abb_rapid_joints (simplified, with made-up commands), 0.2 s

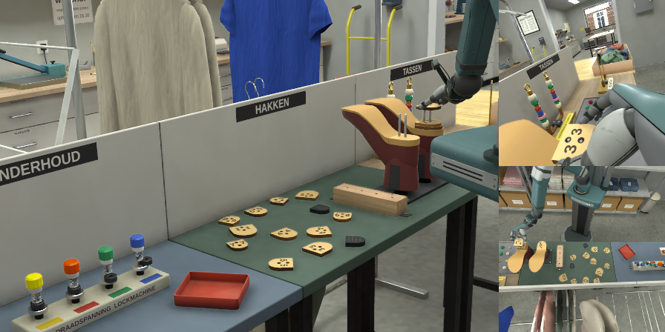R joints 23 42 113 -40 68, 676 -217 1046, 80 27 -54, 34 -94 2, 36, tips 15 10 124, 15 78 125, 6 44 68. Torso joints 738. Base. Camera -925 1005 1440, 89 -36 -28, -39 -92 -4
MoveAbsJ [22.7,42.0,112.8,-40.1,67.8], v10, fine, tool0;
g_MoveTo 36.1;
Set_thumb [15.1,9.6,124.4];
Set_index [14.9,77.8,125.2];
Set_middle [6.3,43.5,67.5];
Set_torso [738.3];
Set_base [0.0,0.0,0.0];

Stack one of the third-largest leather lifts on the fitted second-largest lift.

MoveAbsJ [22.6,42.1,112.7,-40.0,67.8], v10, fine, tool0;
g_MoveTo 20.9;
Set_thumb [14.5,14.7,124.9];
Set_index [15.2,74.2,124.7];
Set_middle [6.3,43.5,67.4];
